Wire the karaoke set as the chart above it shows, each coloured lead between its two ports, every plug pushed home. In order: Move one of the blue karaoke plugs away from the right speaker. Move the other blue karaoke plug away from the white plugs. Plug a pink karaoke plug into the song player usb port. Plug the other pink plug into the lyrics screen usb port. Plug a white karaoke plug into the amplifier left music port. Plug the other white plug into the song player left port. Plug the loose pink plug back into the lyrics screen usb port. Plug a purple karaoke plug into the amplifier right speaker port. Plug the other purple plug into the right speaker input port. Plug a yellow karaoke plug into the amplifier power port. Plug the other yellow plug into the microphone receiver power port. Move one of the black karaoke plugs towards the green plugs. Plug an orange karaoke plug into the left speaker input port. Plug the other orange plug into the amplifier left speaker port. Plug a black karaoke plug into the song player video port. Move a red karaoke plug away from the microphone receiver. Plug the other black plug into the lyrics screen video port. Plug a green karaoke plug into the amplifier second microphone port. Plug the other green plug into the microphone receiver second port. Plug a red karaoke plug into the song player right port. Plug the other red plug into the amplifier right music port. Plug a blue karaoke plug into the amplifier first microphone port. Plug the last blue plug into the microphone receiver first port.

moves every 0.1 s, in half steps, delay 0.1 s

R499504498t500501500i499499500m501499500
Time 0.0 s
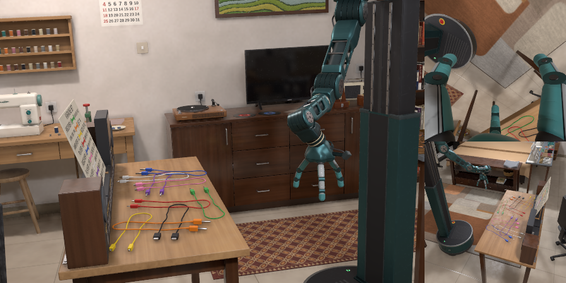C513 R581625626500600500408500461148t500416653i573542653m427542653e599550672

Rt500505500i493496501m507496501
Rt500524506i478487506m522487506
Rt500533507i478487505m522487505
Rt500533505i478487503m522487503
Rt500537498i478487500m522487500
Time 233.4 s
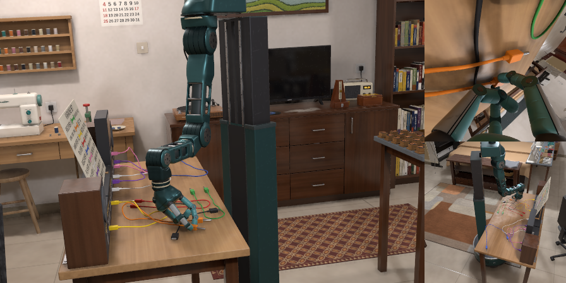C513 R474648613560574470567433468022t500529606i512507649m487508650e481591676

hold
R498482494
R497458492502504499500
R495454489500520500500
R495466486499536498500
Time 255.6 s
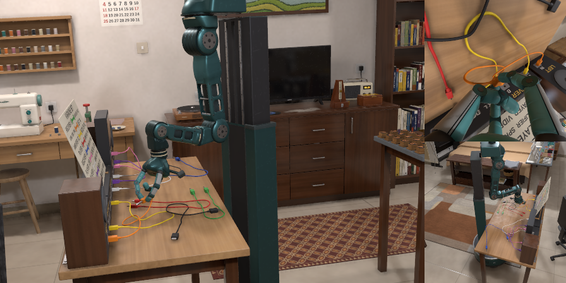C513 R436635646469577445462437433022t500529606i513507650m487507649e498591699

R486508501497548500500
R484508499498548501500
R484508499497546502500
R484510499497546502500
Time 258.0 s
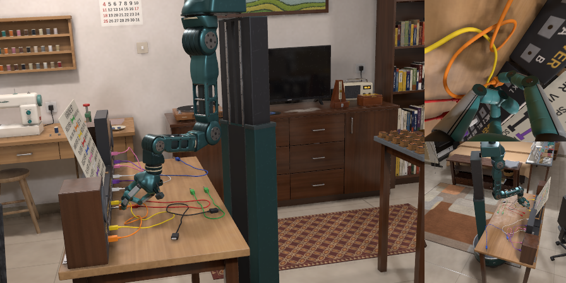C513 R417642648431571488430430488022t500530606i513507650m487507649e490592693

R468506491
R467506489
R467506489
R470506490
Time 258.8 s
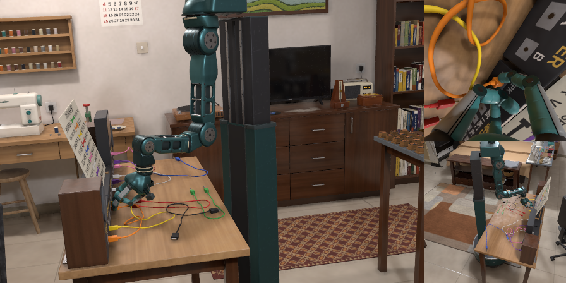C513 R410642647431572488429430488022t500529605i513507648m488507648e485592688

R487506492
R495506494t500500501
R501506494
R506506495
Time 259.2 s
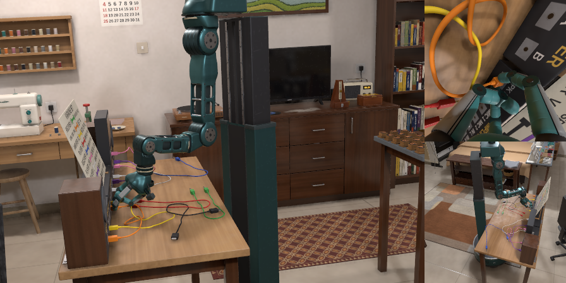C513 R410642647431571488430430488022t500530605i513507649m487507649e486592689

R506506495
R505506496
Rt500500499
hold
Ri499499497m501499497
Ri509505498m491505498
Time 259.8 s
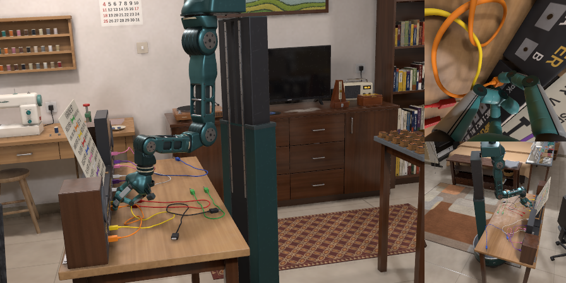C513 R410642647431571488430429488023t500530605i513507649m487507649e486592689

hold
Rt500500501i509505498m491505498
Rt500500502i511507502m489506502
Ri506504504m494504504
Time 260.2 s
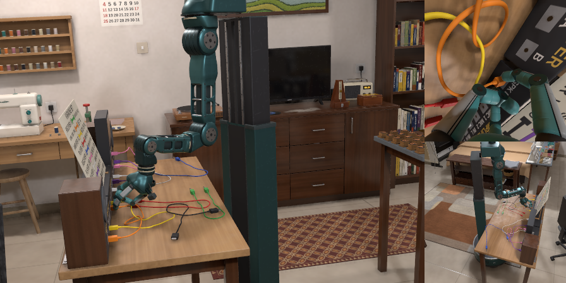C513 R411642647431571488430430488035t500530605i521512647m479512647e487592690

Ri502501504m498501504
Ri499499503m501499503
Ri498499502m502499502
hold
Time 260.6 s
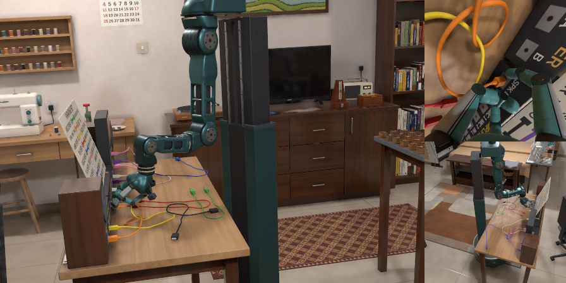C513 R411642647431571488430430488043t500530607i526515651m474515651e487592690

hold
R508484497
R518464497500496500500
R527464490501480502500
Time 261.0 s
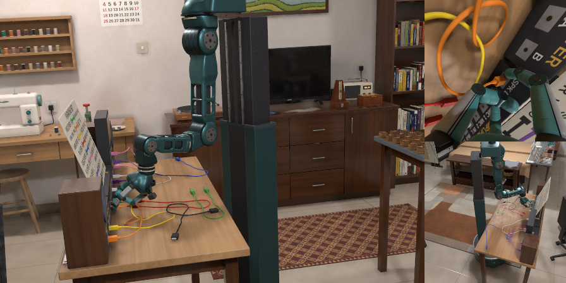C513 R412640647431571488430430488042t500529607i525515652m475515652e487592690

R530478483500462503500
R528492477500452503500
R525500474498448504500
R524504472498446504500
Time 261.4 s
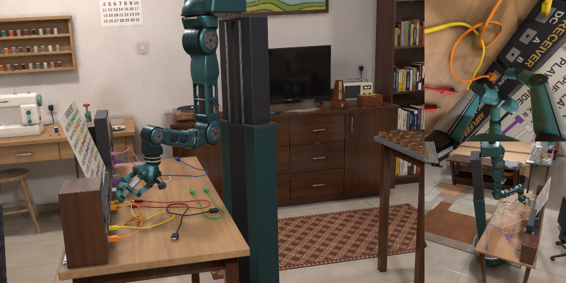C513 R418633644434570472436428473042t500530607i525515652m475515652e491592694

R526506471498444504500
R528506467497444502500
R531506468497446502500
R533506464495446504500
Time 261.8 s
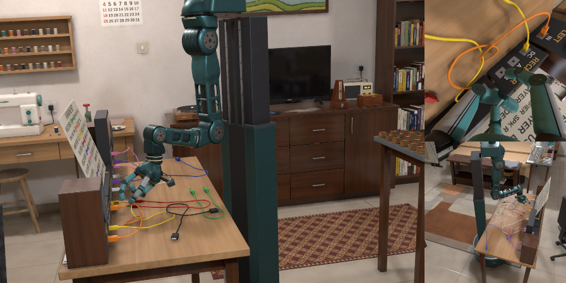C513 R424633638449567446454426452042t500529607i525515652m475515652e494592697

R533506461495446504500
R532506462496446501500
R530506463496446501500
R527506465496446501500
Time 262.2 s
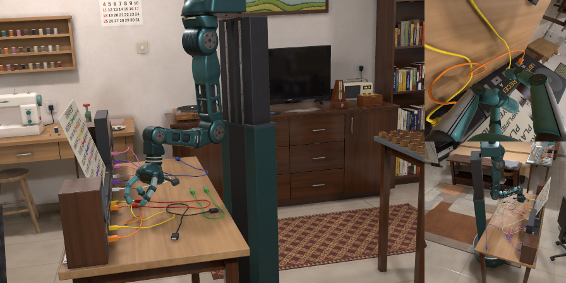C513 R432633630472564428477423440042t500530607i525515652m475515652e494592696

R524506468496446501500
R521506472496444498500
R520506473496444498500
R517506473497446500500
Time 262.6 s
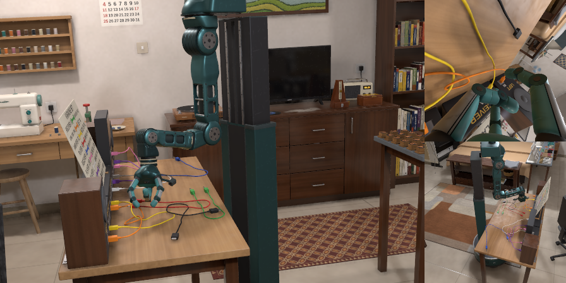C513 R439633624503561421502421439042t500530607i525515652m475515652e490592692

R515506474497446500500
R514504475496444498500
R512506476498446497500
R514506475499446498500
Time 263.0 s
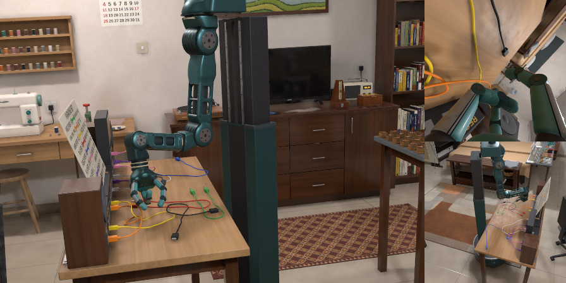C513 R444633620530559425522419445042t500530607i525515652m475515652e481592685

R512506476499446498500
R509506478499454498500
R507506482499464498500
R503506488500480500500
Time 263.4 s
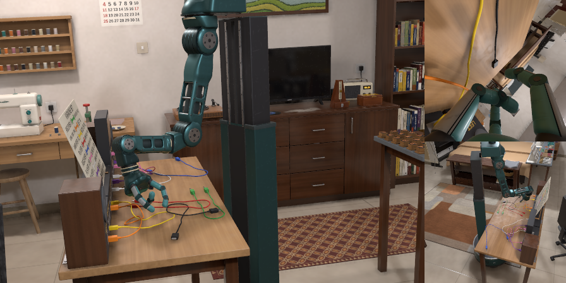C513 R448633616560557444541418461042t500530607i525515652m475515652e471589677

hold
hold
hold
hold
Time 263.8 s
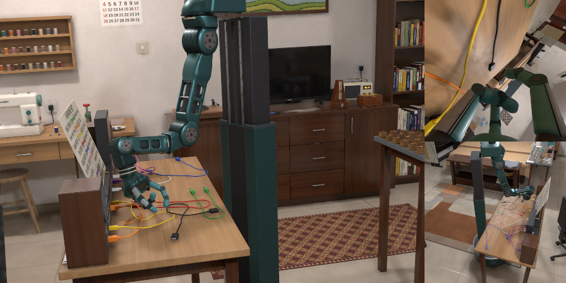C513 R449633615565557449545418465042t500529607i525515652m475515652e469588675

R495506494
R494508492
hold
hold
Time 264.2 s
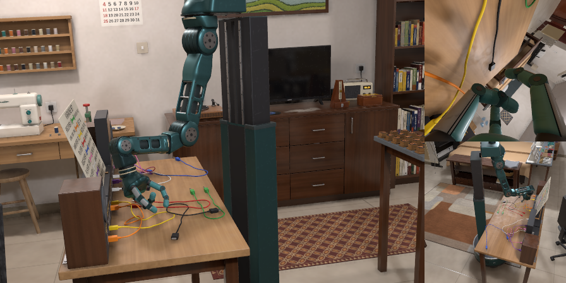C513 R449633615564557449545418465042t500530607i525515652m475515652e469588674

hold
B499500499
B491500493
B477500481
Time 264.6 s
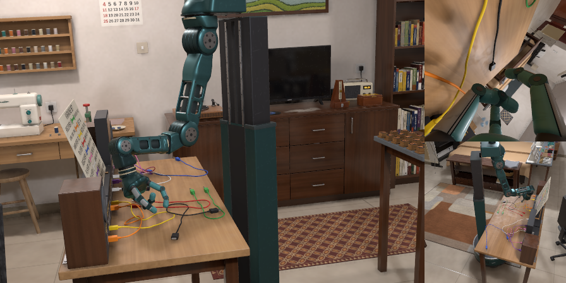C513 R449633615564557449545418465042t500530607i525515652m475515652e469588674

R499504498 B462501468
B451502458
R503496515 B444502453
B444502454
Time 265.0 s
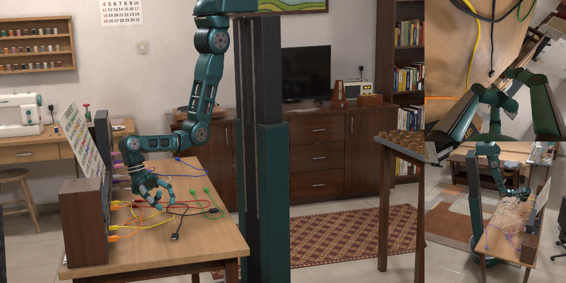C513 R454635627559558444541418459042t500530607i525515652m475515652e480589686

B449502458
R498498514 B461501467
B475501480
R495510484 B492500491
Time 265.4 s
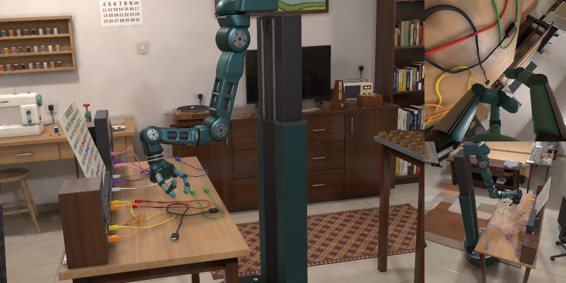C513 R464632648552556436536417457042t500530607i525515652m475515652e498589702

B506500487
R488518459 B516500471
R488518467 B522499452
B527499439
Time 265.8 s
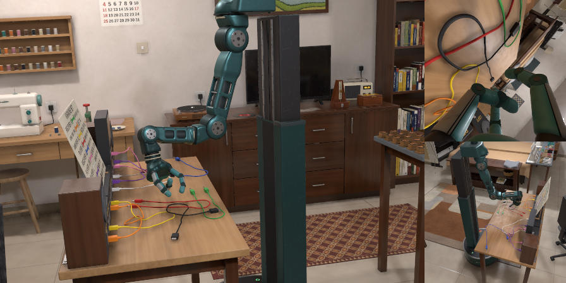C513 R459633650549557434534418455042t500530607i525515652m475515652e495589701

R505494511 B529499435
B528499434
B524499441
B518499455
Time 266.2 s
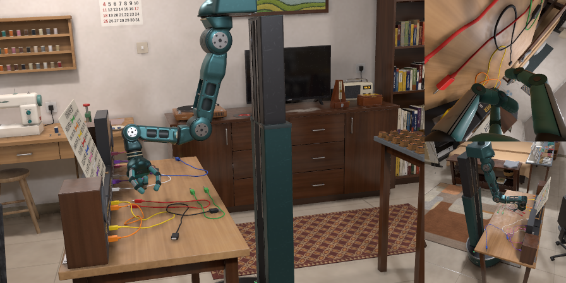C513 R433633664535557425524417449042t500530607i525515652m475515652e483589707

B511500474
hold
R503502498
hold
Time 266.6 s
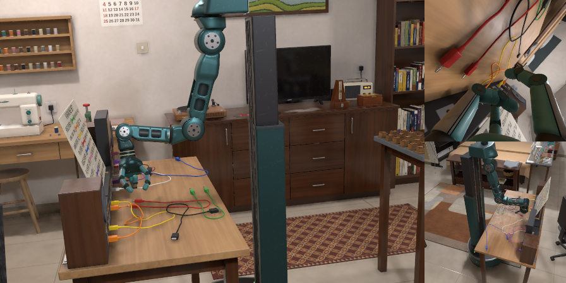C513 R425634668530557424520418447042t500529607i525515652m475515652e477589710

hold
hold
hold
hold
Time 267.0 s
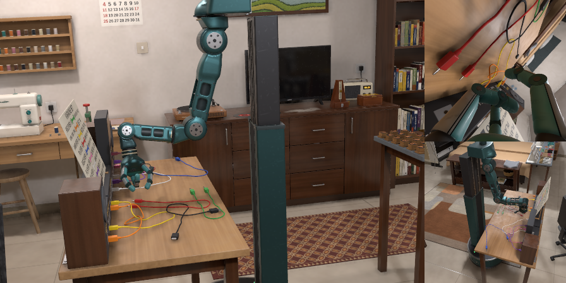C513 R427633668530557423521418447042t500530607i525515652m475515652e478589710

hold
hold
hold
R504500495
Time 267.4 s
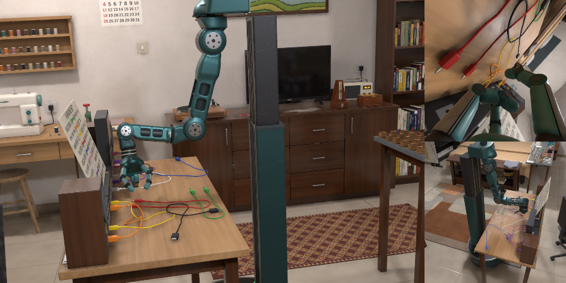C513 R426634668530557423521418447042t500530607i525515652m475515652e478589710

R502494496e501492512
R500478497e499476513
R500462497e498462511
R500454497e498456511
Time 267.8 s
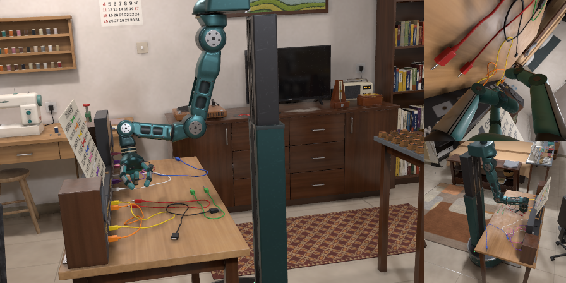C513 R426630668530557423521418447042t500530607i525515652m475515652e478587710

R502456496e498456511
R502466496e499458513
R500482497e499472513
hold
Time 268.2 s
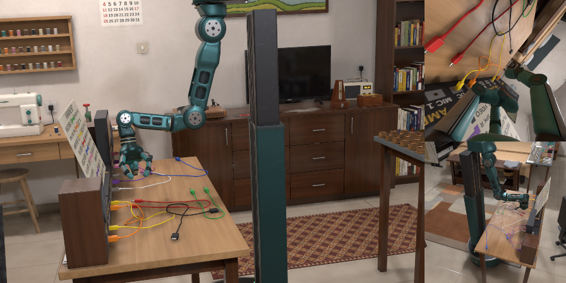C513 R426621668530557423521418447042t500530607i525515652m475515652e478578710

hold
R500502497
hold
hold
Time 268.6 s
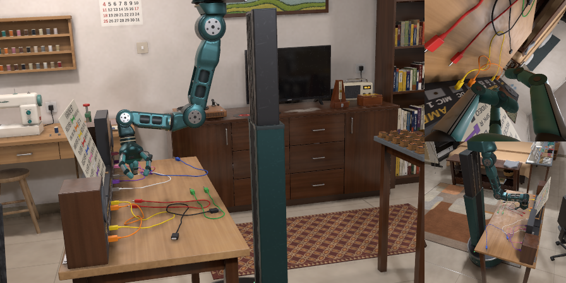C513 R426621668530557423521418447042t500530607i525515652m475515652e478577710

R515506489501490502500
R534514482501474502500
R555522474503462500500
R568524470504454502500
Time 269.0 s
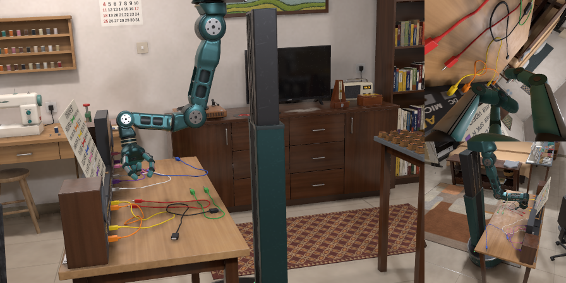C513 R431623666539557428528418450042t500530607i525515652m475515652e479577709

R577526466504450502500
R580526464504450502500
R586526462502450503500
R592526460504450505500
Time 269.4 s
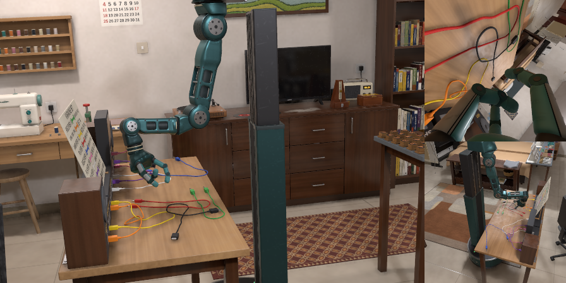C513 R446627661558560445543420459042t500529607i525515652m475515652e481577706

R594526459504450505500
R588526461502450503500
R577526463501450502500
R567526466500450503500
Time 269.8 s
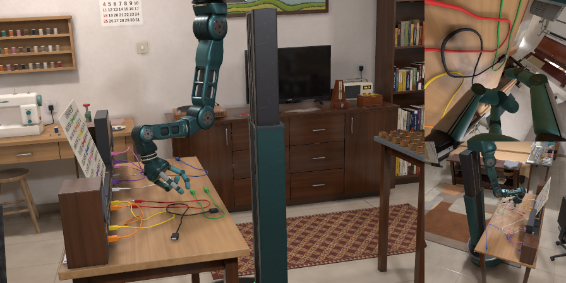C513 R468633653573563475559422479042t500530607i525515652m475515652e486578703

R560528471500450503500
R557528473500452503500
R553528471500452503500
R551530472500450503500
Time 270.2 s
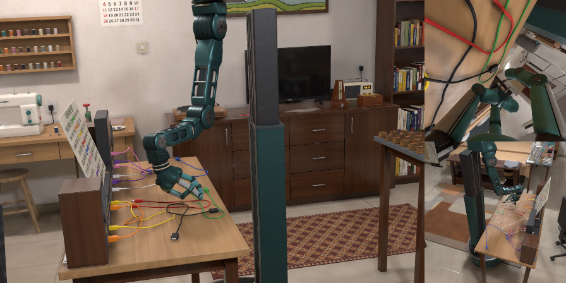C513 R481637649576564503564424502042t500530607i525515652m475515652e486577696

R544528475500456503500
R533524478500466503500
R519516486498480501500
R507510492
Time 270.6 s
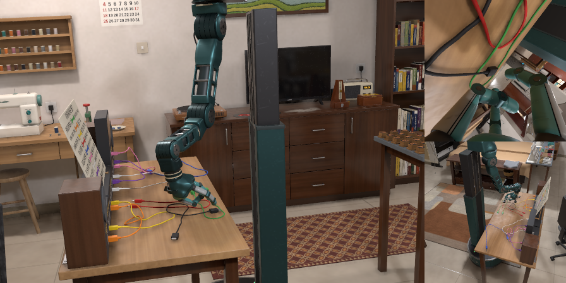C513 R489641645572566523563425520042t500530607i525515652m475515652e486574687

hold
hold
R499520498500498500500
R500532497500494500500
